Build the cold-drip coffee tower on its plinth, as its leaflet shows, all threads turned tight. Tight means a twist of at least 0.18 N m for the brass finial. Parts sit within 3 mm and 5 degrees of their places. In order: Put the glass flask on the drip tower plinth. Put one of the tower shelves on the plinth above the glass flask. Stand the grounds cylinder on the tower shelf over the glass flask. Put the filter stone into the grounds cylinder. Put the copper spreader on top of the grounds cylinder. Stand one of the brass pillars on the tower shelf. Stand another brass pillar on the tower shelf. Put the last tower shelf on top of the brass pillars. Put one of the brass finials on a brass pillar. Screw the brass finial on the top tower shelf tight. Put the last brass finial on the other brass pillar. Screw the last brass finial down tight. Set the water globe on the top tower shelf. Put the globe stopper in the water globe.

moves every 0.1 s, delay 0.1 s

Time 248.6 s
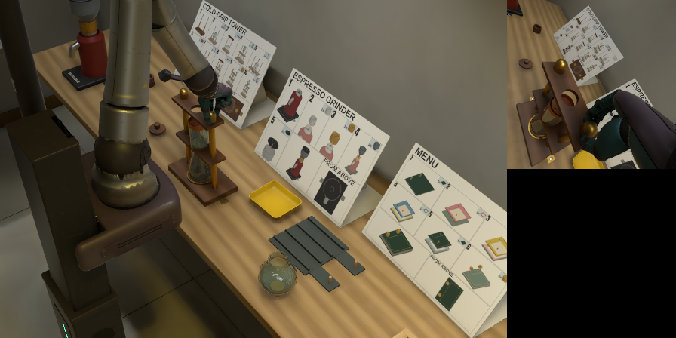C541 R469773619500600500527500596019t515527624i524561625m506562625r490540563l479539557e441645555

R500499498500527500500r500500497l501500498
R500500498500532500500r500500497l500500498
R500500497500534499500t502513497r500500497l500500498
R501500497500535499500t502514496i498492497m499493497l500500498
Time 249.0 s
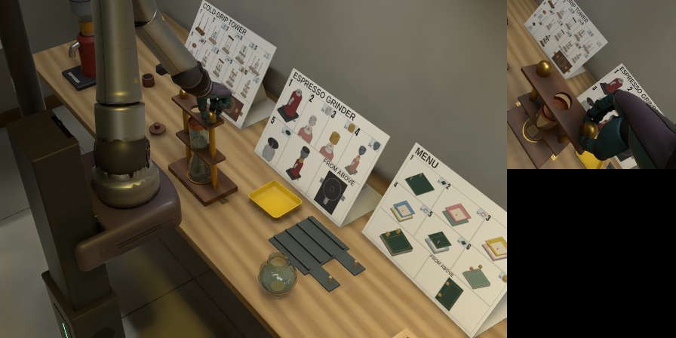C541 R469773619500600500555500584019t514527624i524560626m507562625r490540560l479540555e429646559

R501500497500537499500t502516496m499492497r500501497l500501498
R501500497500545499500i498491497l500501498
R501499497500555499500
R501499497500562499500m500493497r499501499l500501499
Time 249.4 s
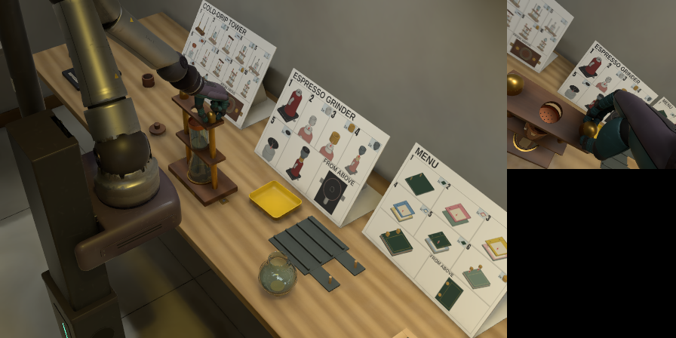C541 R470773619500600500586500551018t515527624i524561626m506561625r490541557l478541552e406653565

R500499497501566499500e439562529
R500499497500566500500
R500499497500567500500r500502499l500500499
R500499497500566500500
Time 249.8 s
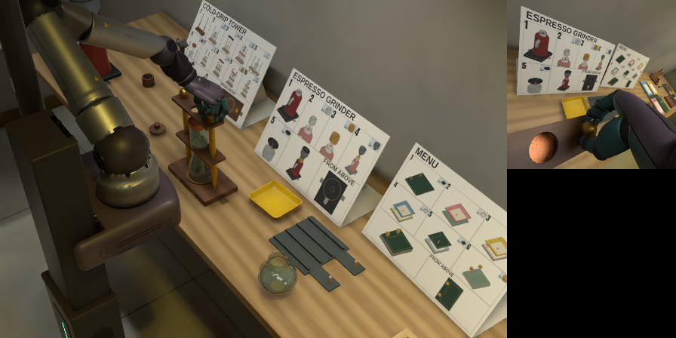C541 R470773619500600501598500479018t515527625i524560626m506561625r490541556l478542551e383672574

R499499497500565500500
R499499497499559500500
R499499498499550501500
R500499498499534501500
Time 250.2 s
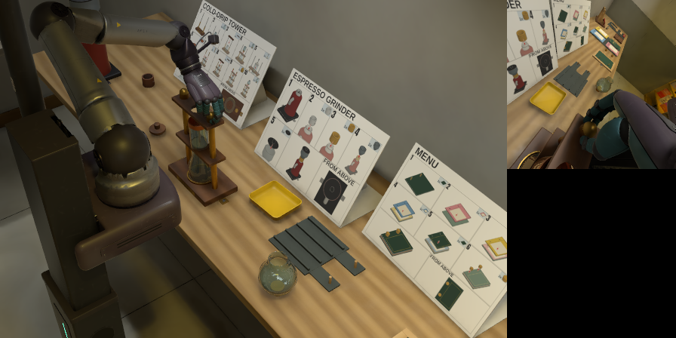C541 R469773619501600501559500419018t515527625i524560626m506561625r490543556l478542551e385686586

hold
Rt501511497i499494498m500496498
hold
hold
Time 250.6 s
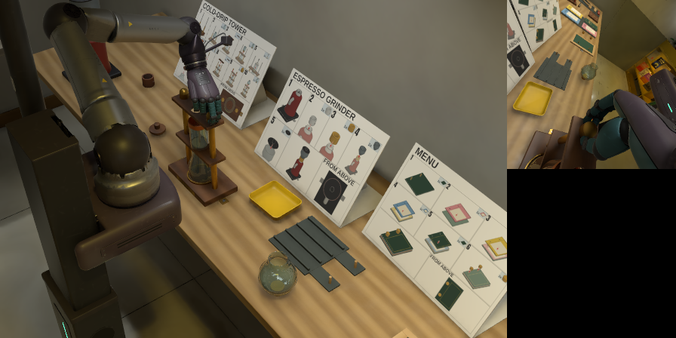C541 R469773619501600500540500408019t514527624i524560626m506562625r490543556l478542551e391689592

Rt501509498i499495499m500496499
R499499498500499500500t500504500i500498500m500499500
R499499498500497500500t500499500i500501500m500501500
R499499498500494500500t500497500i500503500m500503500
R500500498500483500500t500496500i500505500m500505500
R500500499500469500500t500496499i500509499m500506500r500499502l500499501e480491483
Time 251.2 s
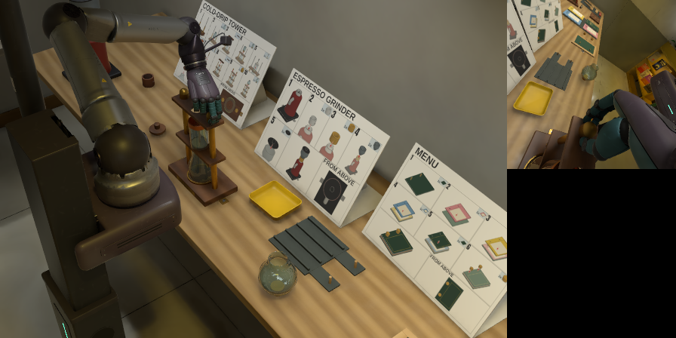C541 R469773619501600500543499409022t514525625i524562626m506563625r490543556l478542551e390689591

R500499499500454500500t500498500m500505500r500498506l501498505
R500499499500444500500t501501500i500504500r500499505l501499504
R500499499500438500500t501503500r500499503l501499506
R500499499500436499500r500498504
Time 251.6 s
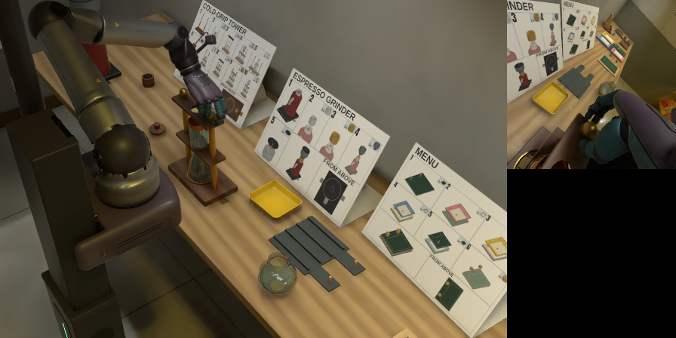C541 R469773619500600500577500436033t514522624i524570625m506569625r490541560l478540554e384683584

R500499500500435499500l500499504
R500499500500435499500r500499503l500500502
R500500500500435500500r500500502
R499500499500436500500
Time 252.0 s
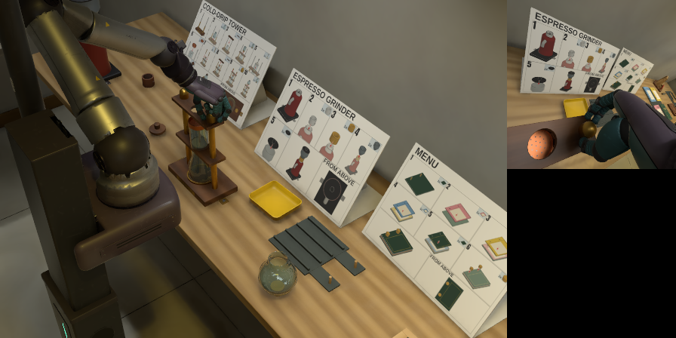C541 R470773619500600499600500504030t515524624i524569626m506569625r490539564l478539559e386668572

R499500499501442500500r500501501
R498499500501449500500r500501501
R497499502502453500500e581472476
R498499502501456500500
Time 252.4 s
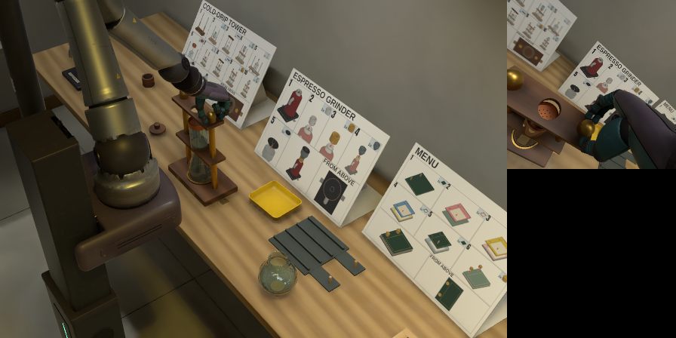C541 R470773619500600499575500566030t515524624i524570626m506569625r490540566l478540559e411651564

R498499501501457500500e566488480
R498498499501458501500e558493483
R499499499501457501500i500500499
R499499499500455501500
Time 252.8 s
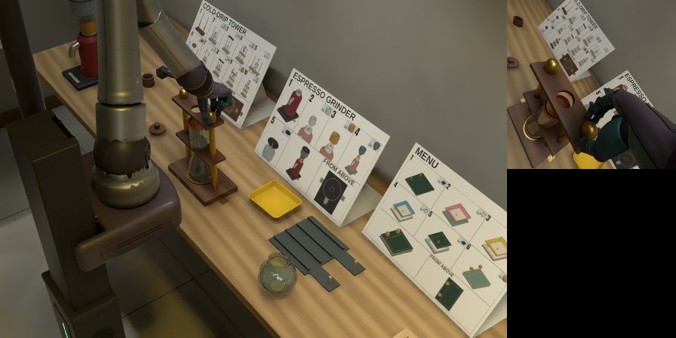C541 R470773620502600500540500592030t515524624i524569626m506569625r490540566l478540559e433646558

R499499498500449501500
R500499497499444501500t499501500i500500501e527512513
R500500496499439501500i500500501
R500501495499439500500t499502500
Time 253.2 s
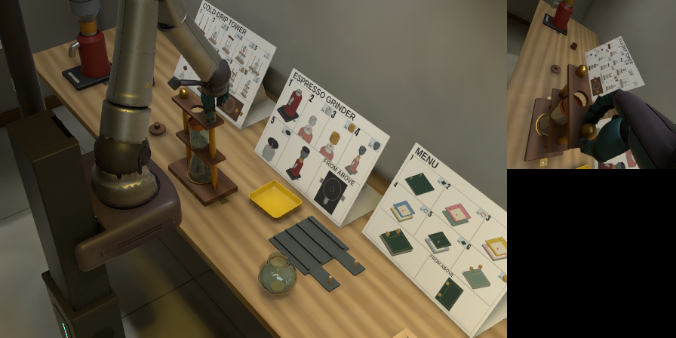C541 R469773620501600501487499599031t516523624i524569625m506569625r490540566l478540559e446647558

R501501495499445500500
R502500496499455500500
R501499497499471501500
hold
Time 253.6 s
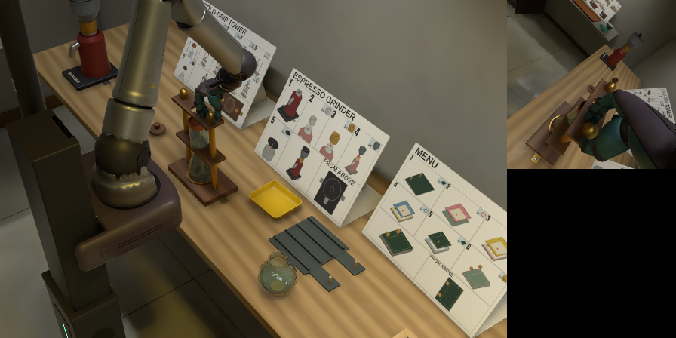C541 R469773619501600501425500566030t515524625i524569626m506569625r490540566l478540559e452653566

hold
R500500499500499500500
R501500499t500499500
Rt500502500i500498500m500499500
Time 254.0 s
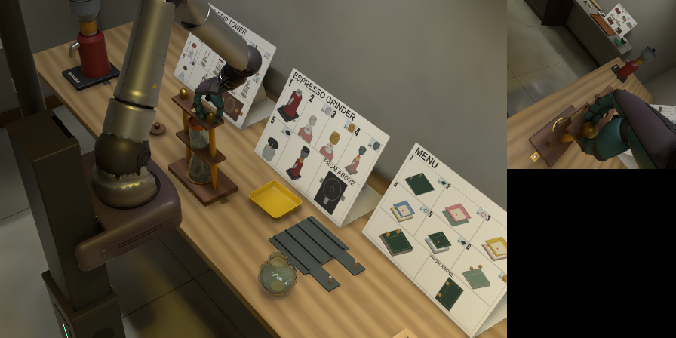C541 R469773619500600500417500555029t515525625i524569626m506569625r490540566l478540559e453654567

Rt500506500i500494500m500495500
hold
Rt500505500i500494500m500495500
Rt500500499i500494500m500495500
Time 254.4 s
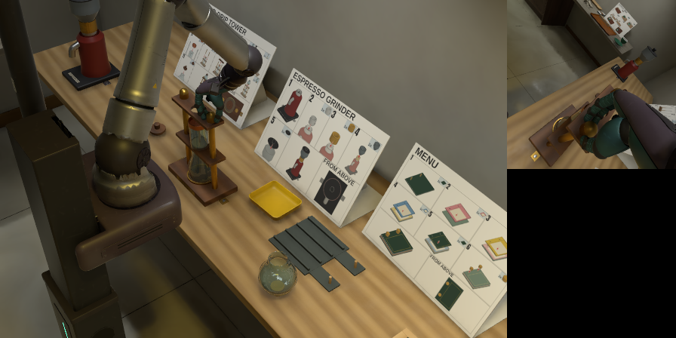C541 R469773619501600500417500555022t515528625i524564626m506565625r490540566l478540559e453654568

R499499499t500503499i500498499m500499499
Rt501510497i499496498m500497498r500500499
Rt502517496i499495498m500495498r500500497l500500497
Rt502519495i498493498m500494498l501500497
R499499499500510500500m499493498r500500497
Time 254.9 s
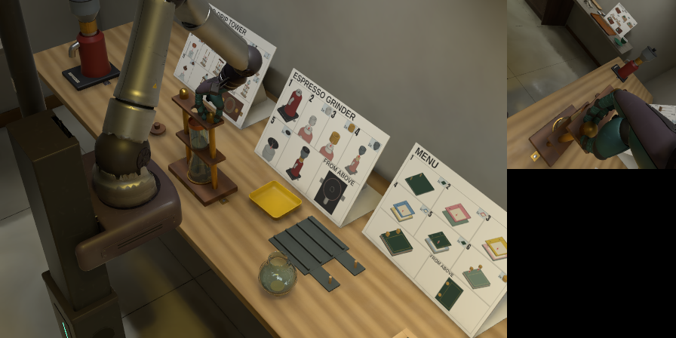C541 R469773619501600500417500555019t515528624i524562625m506564625r490540565l478540559e453654568

R499499499500525500500r500500497l501501498
R499499500501542500500l501501498
R500499500501554500500r500500497l500500498
R500499500501560500500r500500497l500500498
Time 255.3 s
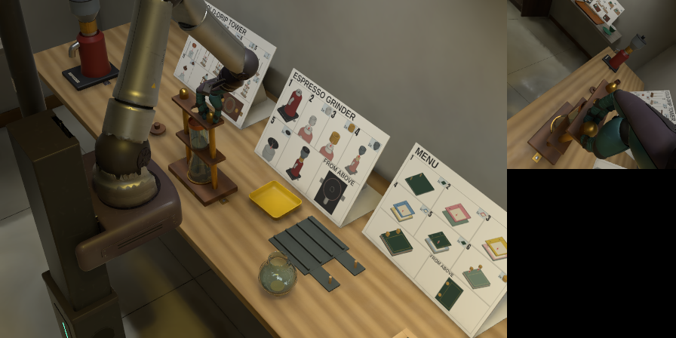C541 R469773619500600500431500572018t515529624i524562625m506563625r490540561l479540555e451652565

R501499500501561500500
R501499500500557500500t501517495m501496498r500501497l500501498
R501499499500551500500
R501499498500539500500
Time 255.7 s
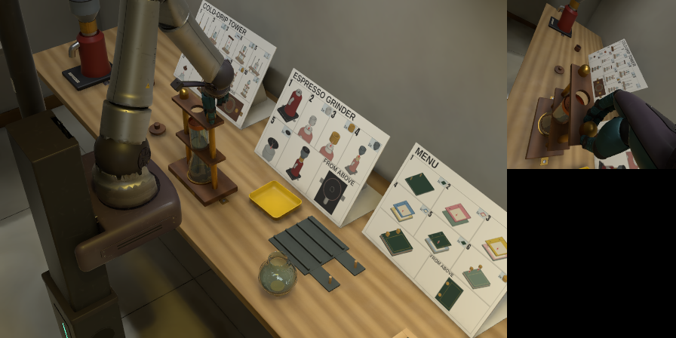C541 R469773619500600501491499600018t515528625i524561625m506562625r490540558l479541553e445647558

R500499498500523500500i499494498m500496498r499501499l500501499
hold
hold
R501499499t503517495m500494498r500501499
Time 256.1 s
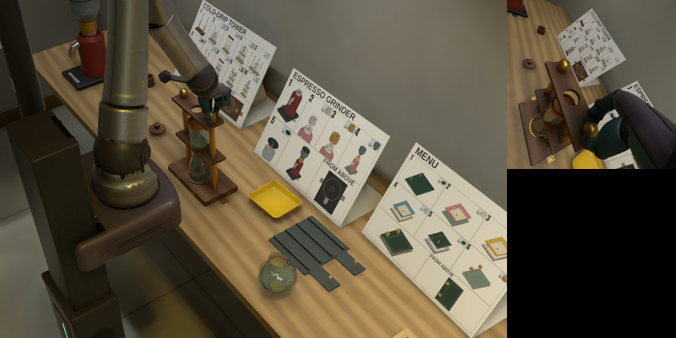C541 R469773619500600500524500597018t513529624i524561625m506563625r490542557l478542551e439645556

hold
R501499499500503500500t504520494i498492497m500493497
R501499499500513500500t505526491i498489496m499490496r500501500
R501499499500524500500
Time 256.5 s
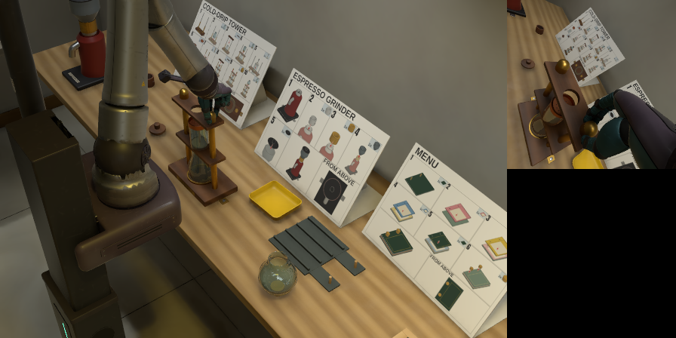C541 R469773619500600500525500597018t514529624i524561625m506563625r490542556l478542551e439645556

R501499499500533500500t504527490i498488496
R501500499500538500500
R501499499500540499500
R501499499500543499500
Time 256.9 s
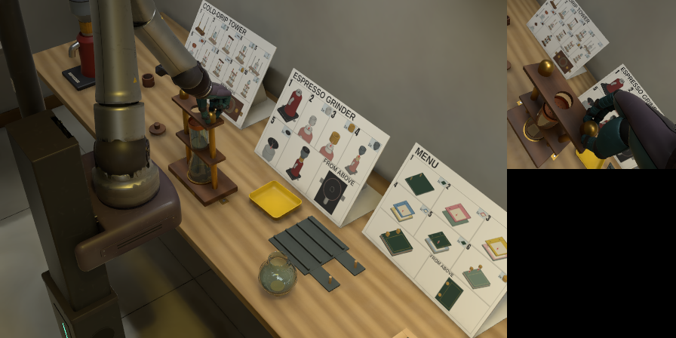C541 R469773619500600500554500584017t514530624i525561625m505562625r490543556l478542551e426647560

R501499499500548499500
R501499499501553499500
R501499498501556499500e431547522
R501498498501557499500
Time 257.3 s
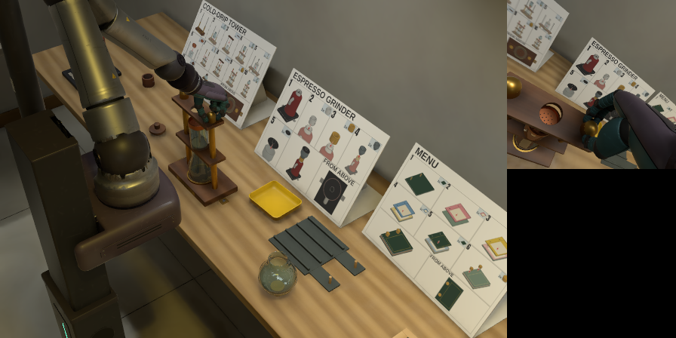C541 R469773619500600500589500546016t512530624i525561625m505563625r490543556l478542551e400656567

R502498498500558500500t508525491m500490496
R502499497500556500500
R501499498500553500500t512525491
R501499499500543500500i497487495
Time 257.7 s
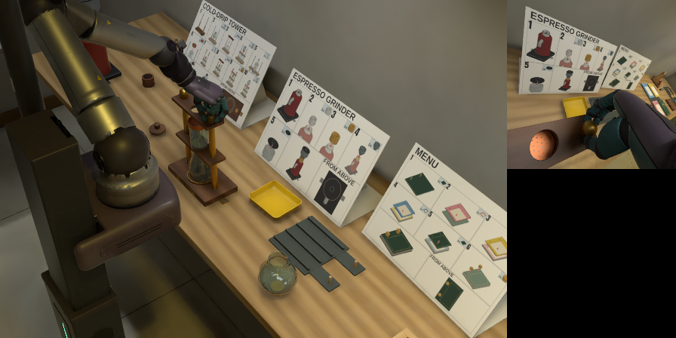C541 R469773619500600500599500483015t508531624i525561625m506562625r490543556l478542551e385671574

R501499500500527500500t516525491m500493497
R501498500500513500500
Rt518525491i496486495
hold
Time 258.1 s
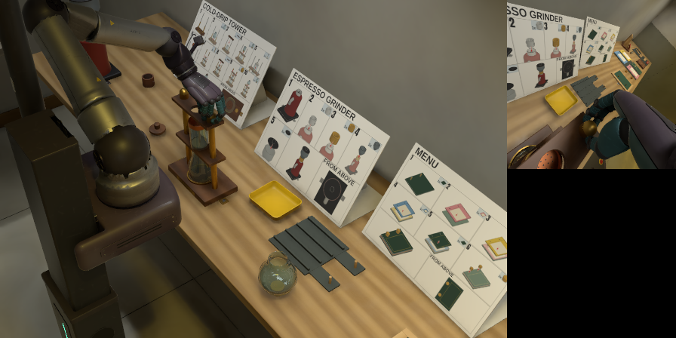C541 R469773619501600500586500449014t507532623i526561625m506561624r490543556l478542551e384678580

Rt519525490i495485494
Rt514521493i496488495m500494497
R502499499500499500500t507508499i498495499m500498499
R502499499500496500500t500499500i501500500m500501500
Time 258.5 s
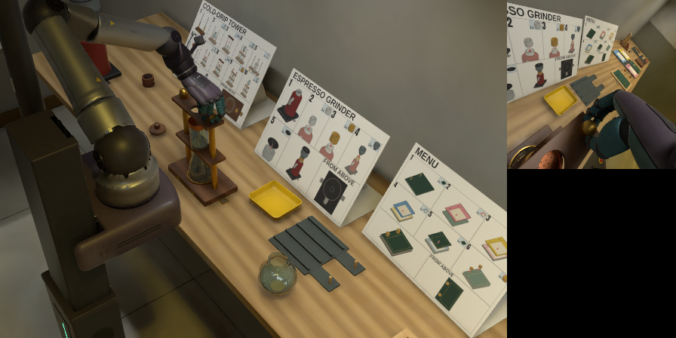C541 R469773619501600500585499448014t507532623i525562625m506561624r490543556l478542551e384678581

R502498499500486500500t500497500i501503500m500503500
R502499499500474500500t500496500i501505500m500505500
R501499499500461500500t505488500i500512499m500513500r500500503l500500502
R500499499500453500500t509488501i498510500m501513501r500500504l501498505
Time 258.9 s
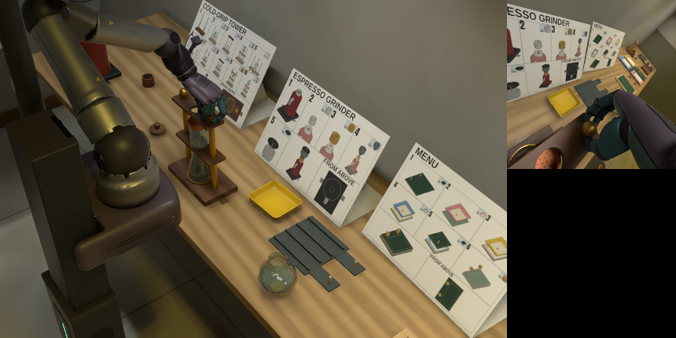C541 R469773619501600500592499460021t505528623i526564625m505564624r490543556l478542551e384676578

R499499498500452500500t508492501m501507501r500499504l500499503
R499499499500457500500t505499501r500496505l501498505
R499500499500471500500i499500500r500497504l500499504
Rr500499504l501498503
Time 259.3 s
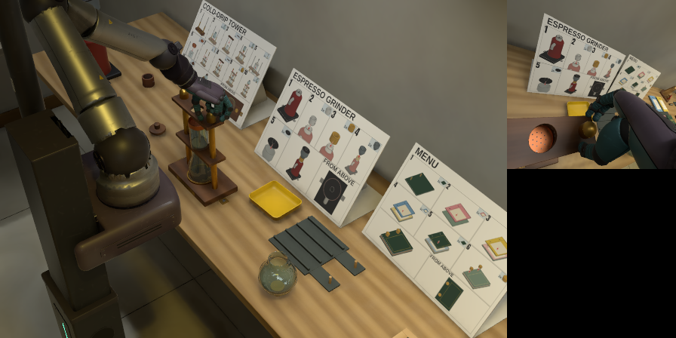C541 R470773619500600500599500511041t514518624i524574625m506575625r490541561l478540555e389665571

Rr500500502l500500502
Rr500500502l500500501
Rl500500501
R501499498
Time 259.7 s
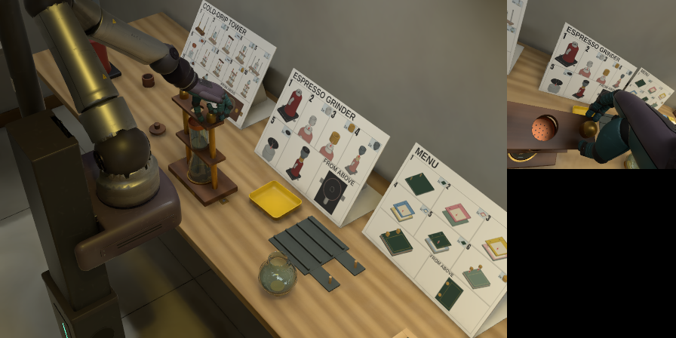C541 R469773619500600500597500524039t515520625i524574625m506574625r490540566l478539559e392662569

hold
hold
R501499499
hold
R501499499
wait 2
R501487498t500490500i500510500m500510500
R501476497t500479500i500521500m500521500
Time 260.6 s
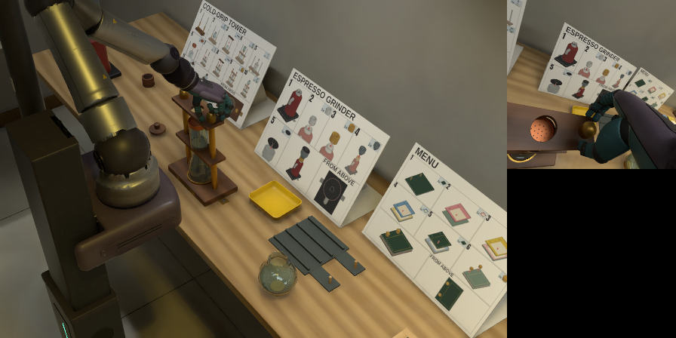C541 R470773619500600500597500524039t515520625i524574625m506574625r490540566l478539560e392662569

R503472492500502500500
R506478485500505500500
R513492470500510500500
R519506457500515500500
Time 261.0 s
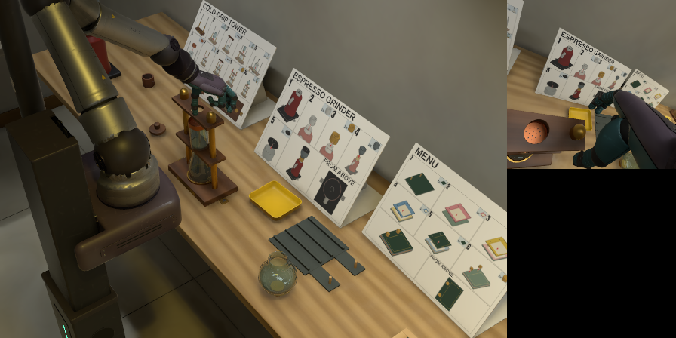C541 R470766618500600500597500523077t515501625i524593625m507593625r490540566l478539560e392658564

R524518445500519500500
R527524440500521500500
R528527438500521500500
R528527437500522500500
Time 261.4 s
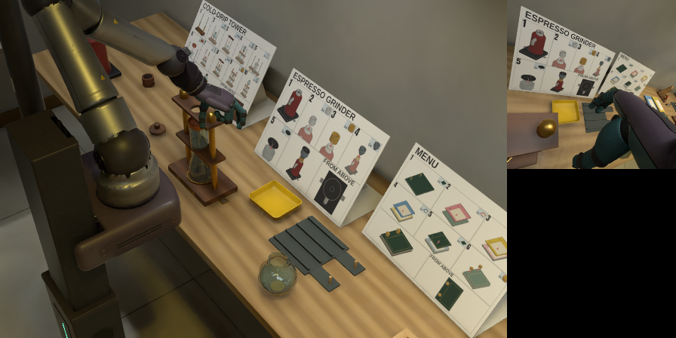C541 R478769602500600500600500503081t515498625i524595625m507595625r490540566l478539560e393659566

R528527437500522500500
R528527437500522500500
R528527437500522500500
R528527437500522500500
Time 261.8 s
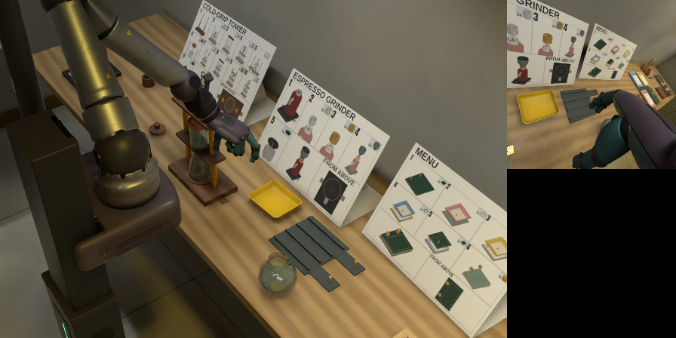C541 R488779582500600501598500478081t515498625i524595625m507595625r490540566l478539560e400663576

R528527437500522500500
R528527437500522500500
R528527437499522500500
R528527437499522500500
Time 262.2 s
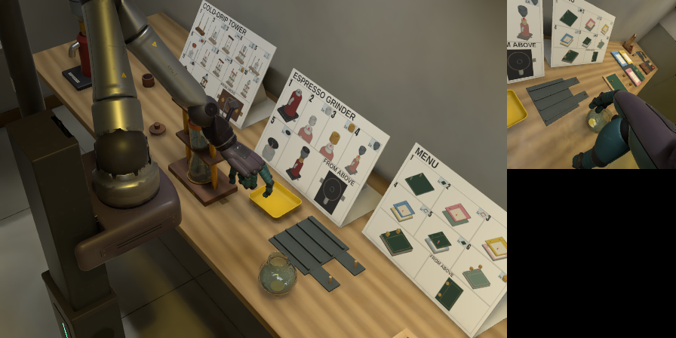C541 R498788561500600501589500454081t515498625i524595625m506595625r490540566l478539560e419668587

R528527437500522500500
R527527438500521500500
R525526441500520500500
R522525447500518500500
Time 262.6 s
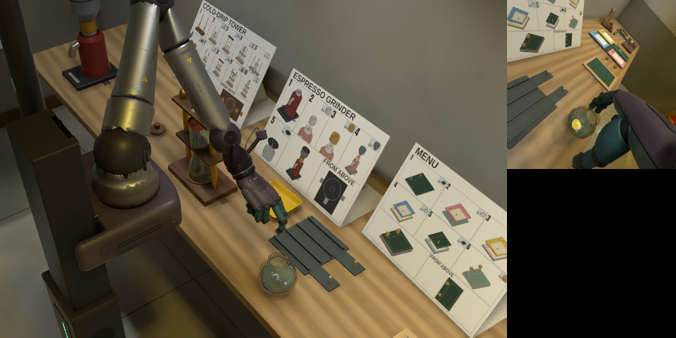C541 R507797541500600500575500433081t515498625i524595625m507595625r490540566l478539560e446675592

R517523460500514499500
R511521473500510500500
R505514485
R502507493
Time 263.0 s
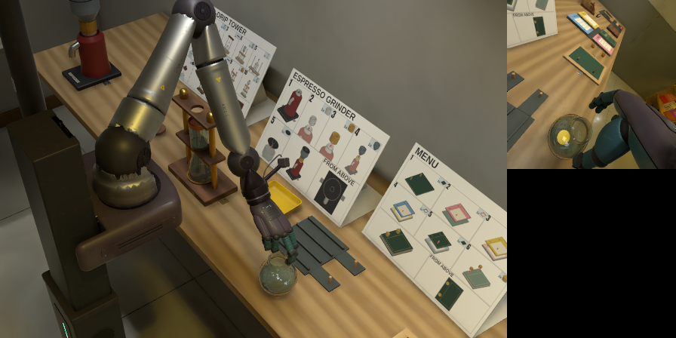C541 R514805528500600500563500422081t515498625i524595625m506595625r490540566l478539560e466683590

hold
hold
hold
hold
hold
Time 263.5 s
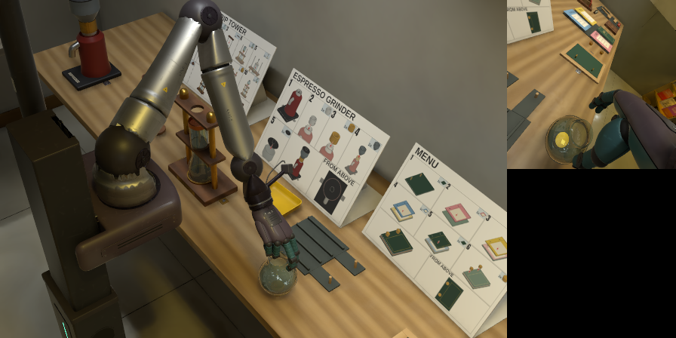C541 R515807525500600500560500420081t515498625i524595625m507595625r490540566l478539560e468685589

R499500499
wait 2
R498509500500500499500t500503500i500495500m500495500
R498517501
R498522501t500503500i500495500m500495500
R499519500t500503500i500495500m500495500
